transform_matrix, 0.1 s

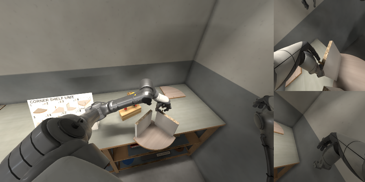R 691 -252 360, 42 -13 -90, 91 9 41, 48, tips 13 19 134, 25 83 135, 7 83 136, -11 84 131. L 566 152 204, 4 -4 -100, -60 80 -6, 7, tips 17 -34 122, 18 -67 124, 7 -47 79, -11 -44 71. Base. Head 36 39. Camera 126 50 717, 63 45 -63, 58 -81 0
right matrix: -0.027 0.906 0.422 0.691 0.988 0.088 -0.125 -0.252 -0.150 0.413 -0.898 0.360; gripper: 0.048; thumb: 0.013 0.019 0.134; index: 0.025 0.083 0.135; middle: 0.007 0.083 0.136; ring: -0.011 0.084 0.131
left matrix: -0.802 -0.595 0.043 0.566 -0.597 0.801 -0.045 0.152 -0.007 -0.061 -0.998 0.204; gripper: 0.007; thumb: 0.017 -0.034 0.122; index: 0.018 -0.067 0.124; middle: 0.007 -0.047 0.079; ring: -0.011 -0.044 0.071
base: 0.000 0.000 0.000
head: 0.621 0.676

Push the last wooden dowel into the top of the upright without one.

right matrix: -0.027 0.907 0.421 0.691 0.988 0.088 -0.126 -0.252 -0.151 0.412 -0.899 0.360; ring: -0.011 0.083 0.131
left matrix: -0.802 -0.595 0.043 0.566 -0.597 0.801 -0.045 0.152 -0.008 -0.061 -0.998 0.211; gripper: 0.006; index: 0.018 -0.067 0.123; middle: 0.007 -0.047 0.080
head: 0.619 0.676
